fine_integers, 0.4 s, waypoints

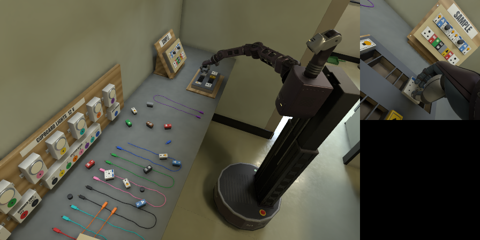R 491 -576 69, 1 -1 -100, 96 -27 2, 14, tips 13 26 104, 20 53 105, 5 53 105, -8 34 56, -18 33 50. Base. Camera 639 984 1026, 0 -72 -70, -99 -9 10
49133,-57632,6936,24891,18942,125,1425,1268,2582,10447,1964,5266,10546,511,5268,10506,-836,3386,5604,-1791,3270,5042,0,0,0

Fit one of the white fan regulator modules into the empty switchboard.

49020,-57584,6505,25027,18997,-48,2117,1287,2221,10426,1970,5715,10551,511,5568,10507,-761,3387,5550,-1773,3272,5056,9,-1,2
